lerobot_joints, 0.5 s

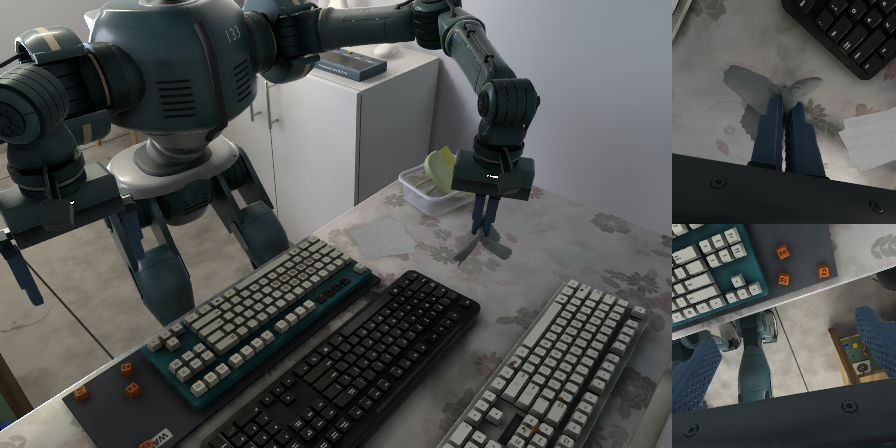R joints 107 72 -89 117 -77 103 -133, 375 -319 197, 0 0 -100, 0 -100 0, 110. L joints 104 29 -110 67 106 -83 -22, 579 204 119, 0 0 -100, -85 -53 0, 5. Torso joints 274. Base. Camera 912 -395 599, -61 53 -59, 66 75 0
{"right_j1.pos": 107.4, "right_j2.pos": 71.7, "right_j3.pos": -89.2, "right_j4.pos": 116.8, "right_j5.pos": -77.0, "right_j6.pos": 103.0, "right_j7.pos": -133.4, "right_grip.pos": 100, "left_j1.pos": 103.6, "left_j2.pos": 28.8, "left_j3.pos": -109.6, "left_j4.pos": 67.4, "left_j5.pos": 105.9, "left_j6.pos": -82.8, "left_j7.pos": -22.4, "left_grip.pos": 4, "t1.pos": 273.8, "forward.pos": 0.0, "left.pos": 0.0, "turn_left.pos": 0.0}

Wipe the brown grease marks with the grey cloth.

{"right_j1.pos": 107.3, "right_j2.pos": 71.7, "right_j3.pos": -89.2, "right_j4.pos": 116.8, "right_j5.pos": -77.2, "right_j6.pos": 102.8, "right_j7.pos": -133.4, "right_grip.pos": 100, "left_j1.pos": 107.8, "left_j2.pos": 28.6, "left_j3.pos": -107.2, "left_j4.pos": 93.8, "left_j5.pos": 105.7, "left_j6.pos": -81.2, "left_j7.pos": -11.3, "left_grip.pos": 0, "t1.pos": 275.0, "forward.pos": -0.2, "left.pos": 0.1, "turn_left.pos": 0.0}
